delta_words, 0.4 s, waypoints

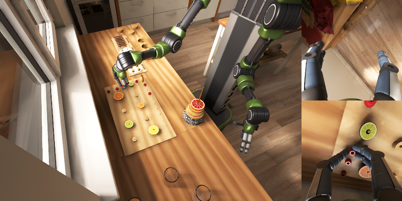R -184 774 721, -1 100 -4, 77 -2 -64, 10, tips 0 -15 146, 12 10 147, -12 14 147. L 538 922 401, -8 89 -45, 39 45 81, 126, tips 0 75 145, 12 -74 147, -12 -74 147. Base. Camera 1640, 0 79 61, 100 0 0

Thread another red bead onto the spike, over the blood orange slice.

R right 35 up 59 near 18 tipnear 1 ccw 8 close 10t500505498i500497498m500497499 L right 0 B500500500
